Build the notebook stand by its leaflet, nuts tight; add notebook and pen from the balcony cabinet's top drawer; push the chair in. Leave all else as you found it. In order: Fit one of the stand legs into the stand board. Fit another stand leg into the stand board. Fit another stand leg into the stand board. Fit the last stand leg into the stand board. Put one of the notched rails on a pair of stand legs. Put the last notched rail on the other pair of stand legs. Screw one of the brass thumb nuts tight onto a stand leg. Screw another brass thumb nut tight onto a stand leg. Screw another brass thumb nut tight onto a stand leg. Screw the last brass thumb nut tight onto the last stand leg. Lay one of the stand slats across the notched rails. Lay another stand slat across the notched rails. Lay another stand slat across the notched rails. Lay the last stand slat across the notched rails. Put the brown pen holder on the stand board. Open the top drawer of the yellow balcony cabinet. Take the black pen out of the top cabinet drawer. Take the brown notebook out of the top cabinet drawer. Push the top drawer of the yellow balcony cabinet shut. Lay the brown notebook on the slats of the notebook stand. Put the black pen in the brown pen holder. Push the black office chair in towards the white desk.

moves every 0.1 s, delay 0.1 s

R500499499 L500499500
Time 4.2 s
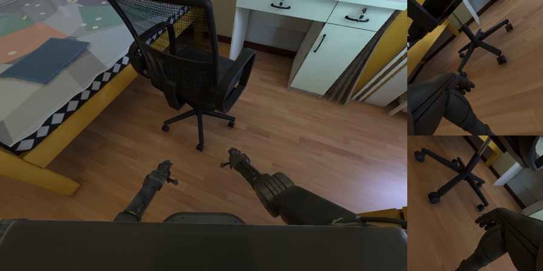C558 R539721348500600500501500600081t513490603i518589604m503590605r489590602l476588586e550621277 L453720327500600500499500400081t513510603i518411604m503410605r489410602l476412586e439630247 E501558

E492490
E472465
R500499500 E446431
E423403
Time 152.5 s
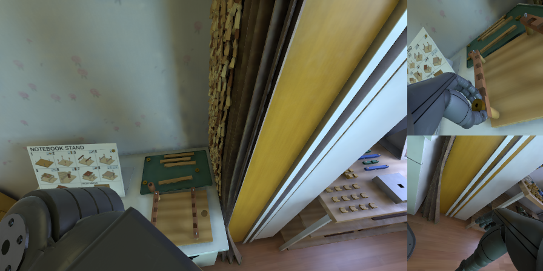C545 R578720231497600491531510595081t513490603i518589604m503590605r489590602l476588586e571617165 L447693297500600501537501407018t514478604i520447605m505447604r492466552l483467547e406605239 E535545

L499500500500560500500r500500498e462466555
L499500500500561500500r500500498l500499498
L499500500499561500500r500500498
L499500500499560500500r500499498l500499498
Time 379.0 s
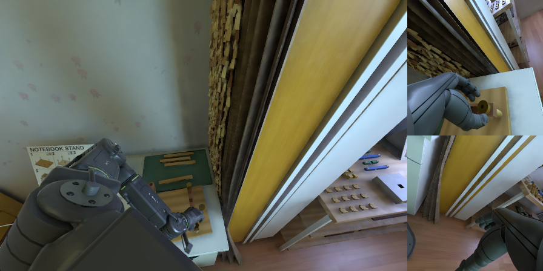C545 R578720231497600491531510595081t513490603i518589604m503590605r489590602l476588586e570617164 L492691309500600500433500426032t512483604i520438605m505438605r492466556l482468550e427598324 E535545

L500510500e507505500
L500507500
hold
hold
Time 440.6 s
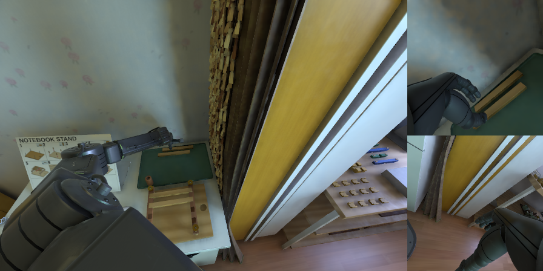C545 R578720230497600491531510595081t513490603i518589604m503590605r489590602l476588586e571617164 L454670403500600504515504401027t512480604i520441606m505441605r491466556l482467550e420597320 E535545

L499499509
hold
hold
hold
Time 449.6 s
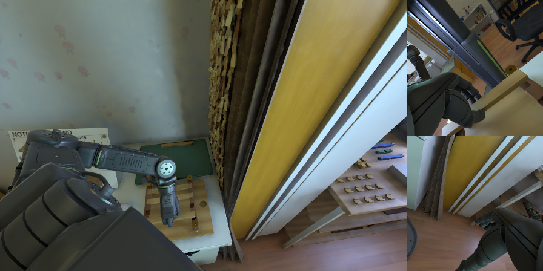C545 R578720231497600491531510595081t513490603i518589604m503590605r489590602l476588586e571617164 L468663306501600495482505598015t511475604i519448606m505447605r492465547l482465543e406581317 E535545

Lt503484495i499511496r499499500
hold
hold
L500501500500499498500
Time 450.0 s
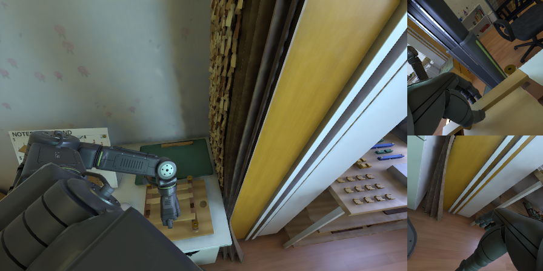C545 R578720231497600491531510595081t513490603i518589604m503590605r489590602l476588586e571617164 L468663305501600495483505598015t511475604i520448605m505447605r491464547l482465543e406582317 E535545

L500502501500497496500
L500503502501496495500
L500504501501496495500
L500505500
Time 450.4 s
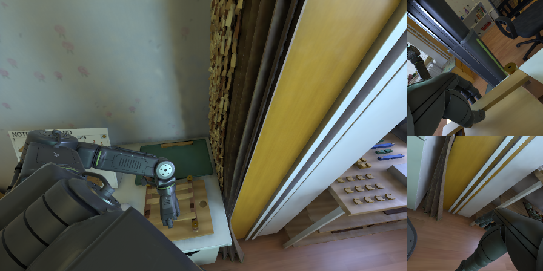C545 R578720231497600491531510595081t513490603i518589604m503590605r489590602l476588586e571617164 L468664306504600496481505598015t511475604i520448605m505447605r491464547l482465543e406581316 E535545

L500506499
L500507500
L500507500500500499500
L500506499
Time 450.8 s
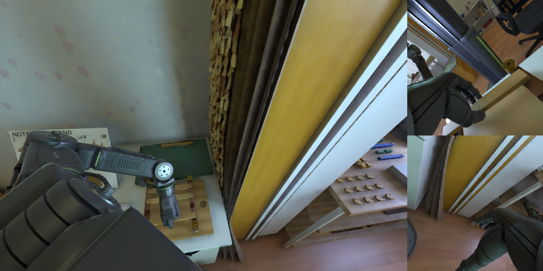C545 R578720231497600491531510595081t513490603i518589604m503590605r489590602l476588586e571617164 L468666306507600496479505598015t511475604i520448605m505447605r491464547l482465543e405581316 E535545

L499505499
L498504499
L497503499
L498503499500500502500
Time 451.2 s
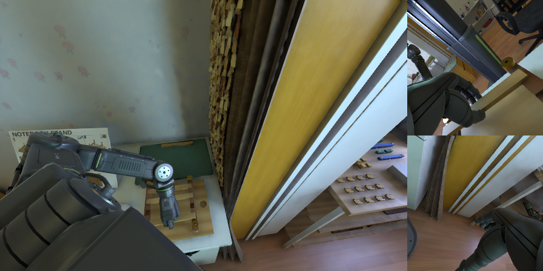C545 R578720231497600491531510595081t513490603i518589604m503590605r489590602l476588586e571617164 L468668306507600496479505598015t512475604i520448605m505447605r491464547l482465543e406583316 E535545

L499504499500500504500
L500506499499500506500
L501506500499500506500t504484495
hold
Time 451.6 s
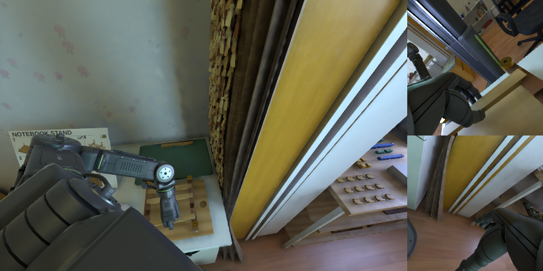C545 R578720231497600491531510595081t513490603i518589604m503590605r489590602l476588586e570617164 L468670306503600495479505598015t511475604i520449605m505447605r491464547l482465543e406584316 E535545

hold
L500501499
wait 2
Lt503488496i498508497m500505498
Lt501496499i499503499m500502499
Lt500501500i500499500m500499500
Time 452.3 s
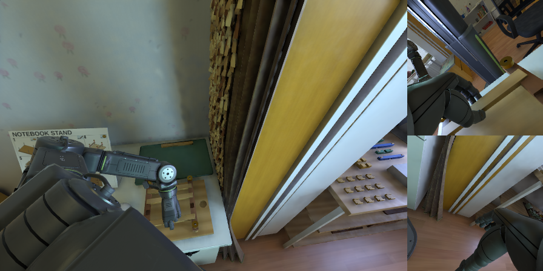C545 R578720231497600491531510595081t513490603i518589604m503590605r489590602l476588586e571617164 L468670306501600495479505598016t512476604i520448605m505447605r491464547l482465543e408586316 E535545

Lt500501500i501499500m500498500
Lt500501500i500498500m500498500
Lt500502500i500498500m500497500
Lt501504500i500494500m500496500r500501501l500500501
Lr500500503
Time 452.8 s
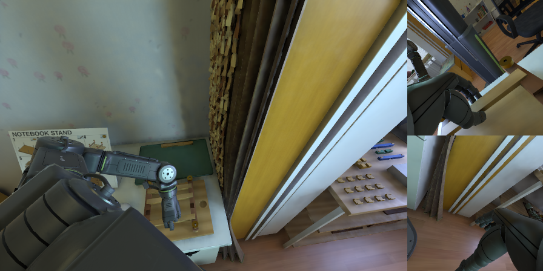C545 R578720231497600491531510595081t513490603i518589604m503590605r489590602l476588586e571617164 L468671306501600495479505598021t511478604i520446605m505444605r491464547l482465543e408586316 E535545

Lt501502500i500496500r500502505l500502504
Lr500501503l500501503
Lm500499500r501502504l501501505
hold
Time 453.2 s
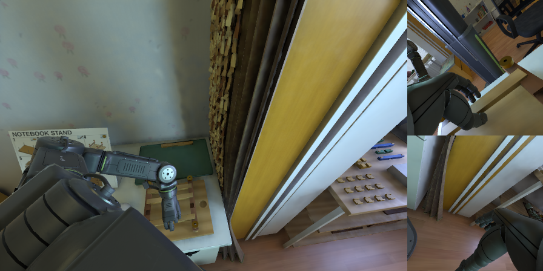C545 R578720231497600491531510595081t513490603i518589604m503590605r489590602l476588586e571617164 L468670306501600495479505598027t512481604i520441605m505441605r491466551l481466546e408586316 E535545

Lr500501503l501501502
Ll500500501
Ll500500501
Lr500499501l500500501
hold
L500498499
L500487500
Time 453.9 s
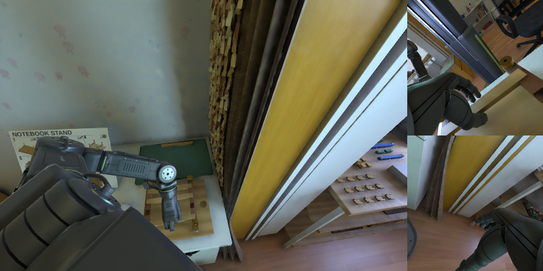C545 R578720231497600491531510595081t513490603i518589604m503590605r489590602l476588586e571617164 L468670306501600495479505598028t512481604i520441605m505441605r492466555l482467550e408586316 E535545

L500476503500497500500
L499472515501487500500
L497475529501476501500
L496484542501466501500
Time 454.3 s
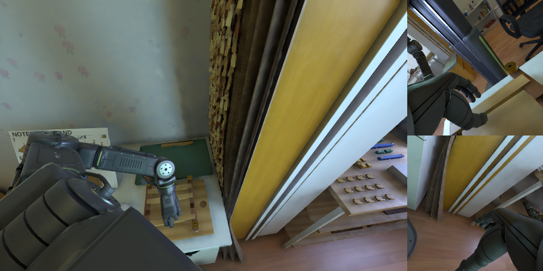C545 R578720231497600491531510595081t513490603i518589604m503590605r489590602l476588586e571617164 L468664308501600496473505596028t512481604i520441605m505441605r492466555l482467550e406582316 E535545

L496491549501461501500
L496497553501458501500
L496499554501457501500
L496500554501457501500
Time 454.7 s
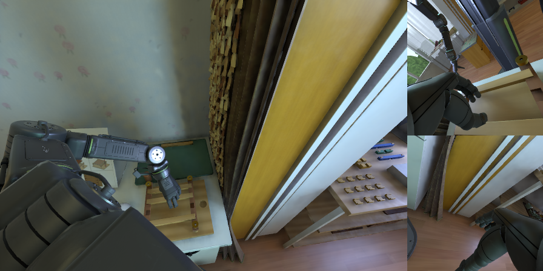C545 R578720231497600491531510595081t513490603i518589604m503590605r489590602l476588586e571617164 L467661323501600496436504577028t512481604i520441605m505441605r492466555l482467550e403574316 E535545

L495499554502457501500
L496499554502457501500
L496499554502456501500
L496500554502456501500
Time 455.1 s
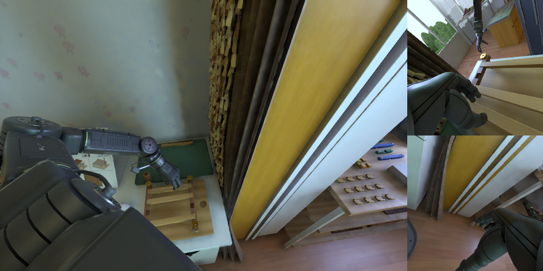C545 R578720231497600491531510595081t513490603i518589604m503590605r489590602l476588586e571617164 L466661340501600497409502540028t512481604i520441605m505441605r492466555l482467550e402571316 E535545

L496500554502457502500
L496500553502457501500
L496500553502457501500
L496499553502456500500
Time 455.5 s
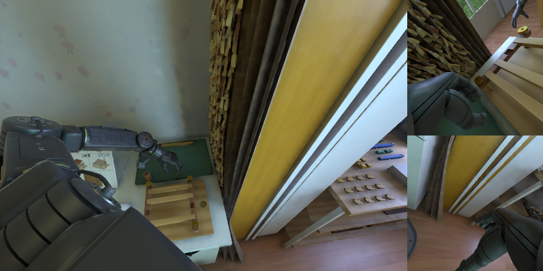C545 R578720230497600491531510595081t513490603i518589604m503590605r489590602l476588586e571617164 L464661357500600499400500495028t512481604i520441605m505441605r492466555l482467550e402571316 E535545

L496499552502458500500
L498499545502463499500
L498499537503470499500
L499499531502475499500
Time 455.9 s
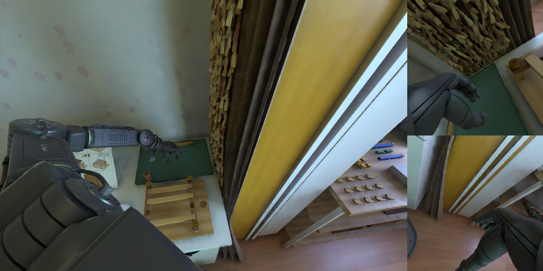C545 R578720230497600491531510595081t513490603i518589604m503590605r489590602l476588586e571617164 L463661372500600500412500453028t512481604i520441605m505441605r492466555l482467550e404573317 E535545

L499499527502477500500
L499500527502478500500
L498500526502478500500
L498500526502478500500
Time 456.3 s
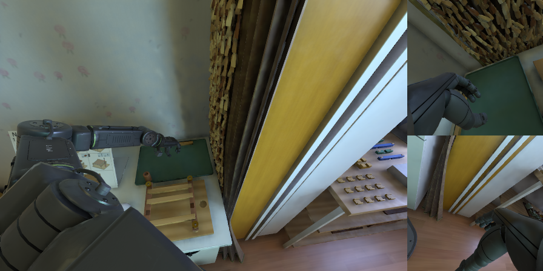C545 R578720230497600491531510595081t513490603i518589604m503590605r489590602l476588586e571617164 L462661382500600501426501432028t512481604i520441605m505441605r492466555l482467550e406575319 E535545

L498499528502477500500
L497499535502472500500
L497499543502466500500e520524508
L497499549502460499500e527529511
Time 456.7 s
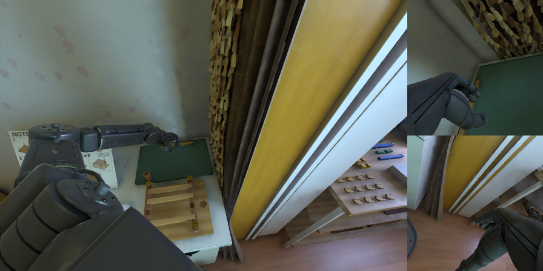C545 R578720231497600491531510595081t513490603i518589604m503590605r489590602l476588586e571617164 L461661391500600502446502416028t513481604i520441605m505441605r492466555l482467550e408579320 E535545

L497499552502458499500
L497500553503457500500
L496500551503458500500
L497507540502466501500
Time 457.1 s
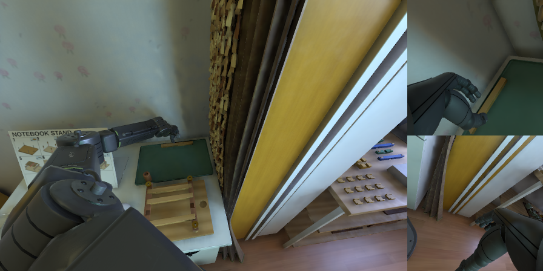C545 R578720230497600491531510595081t513490603i518589604m503590605r489590602l476588586e571617164 L460661407500600503488503401028t513481604i520441605m505441605r492466555l482467550e418588323 E535545

L498513526501476501500
L500513513501487501500
hold
hold
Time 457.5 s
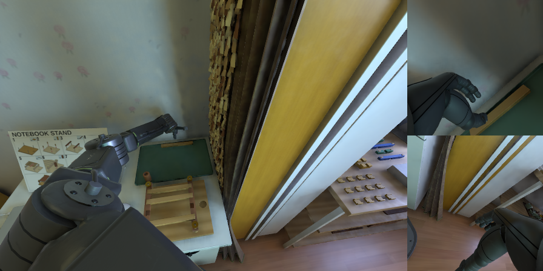C545 R578720230497600491531510595081t513490603i518589604m503590605r489590602l476588586e570617164 L459665416499600504513504401028t513481604i520441605m505441605r492466555l482467550e430595327 E535545

hold
hold
hold
R500505499e500505500 L500504499e500504501
R500511499e500511500 L500510499e500511501
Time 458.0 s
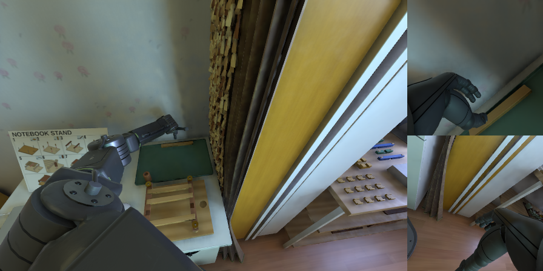C545 R578720230497600491531510595081t513490603i518589604m503590605r489590602l476588586e571617164 L459665417499600505514505401028t513481604i520441605m505441605r492466555l482467550e432596328 E535545

R500516499e500517500 L500516499e500516500
R500515500e500516500 L500515499e500516500
Re500510500
L500503499
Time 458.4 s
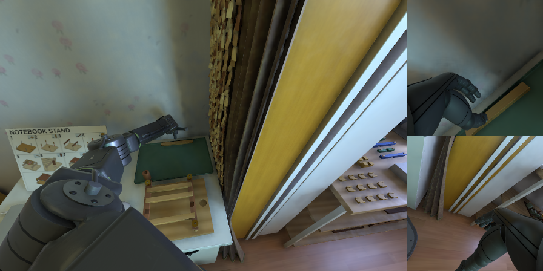C545 R578720230497600491531510595081t513490603i518589604m503590605r489590602l476588586e570617164 L459665417499600505514505401028t513481604i520441605m505441605r492466555l482467550e432596328 E535545

hold
hold
L499511503
L498523507
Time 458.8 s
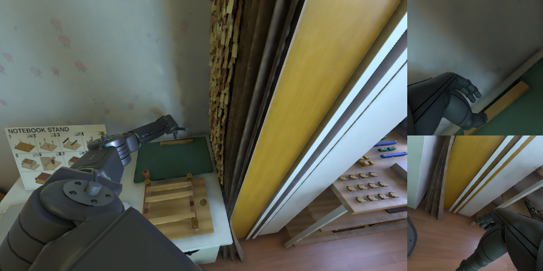C545 R578720230497600491531510595081t513490603i518589604m503590605r489590602l476588586e570617164 L459665417499600505514505401028t513481604i520441605m505441605r492466555l482467550e432596328 E535545

L499533508
L499536505501500500500
R500500499 L500531502
L499524499
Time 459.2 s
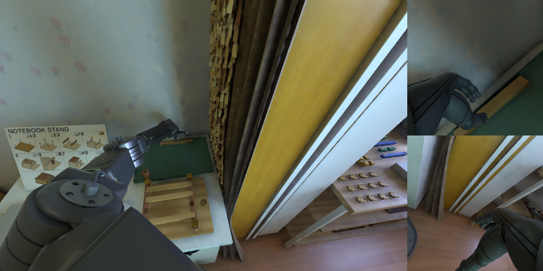C545 R578720230497600491531510595081t513490603i518589604m503590605r489590602l476588586e570617164 L459675419499600505514505401028t513481604i520441605m505441605r492466555l482467550e441599329 E535545

L500513496
L500506493
L501502491
L501502490
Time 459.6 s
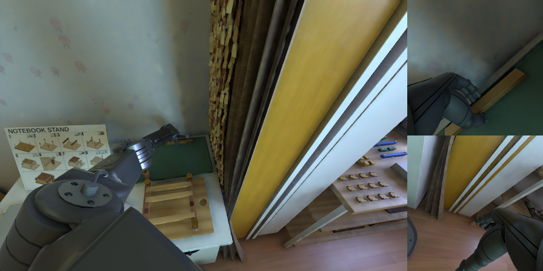C545 R578720230497600491531510595081t513490603i518589604m503590605r489590602l476588586e570617164 L459680418499600505514505401028t513481604i520440606m505441605r492466555l482467550e446602329 E535545

L500504494
L500504498
L500503500
hold
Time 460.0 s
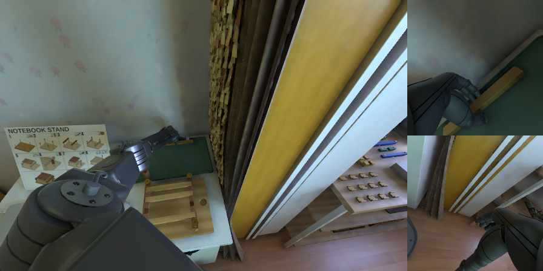C545 R578720230497600491531510595081t513490603i518589604m503590605r489590602l476588586e570617164 L459681417499600505514505401028t512481604i520440606m505441605r492466555l482467550e444602328 E535545

Lt500499500
Lm500500501
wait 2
Lt500495500i500506500m500505500
hold
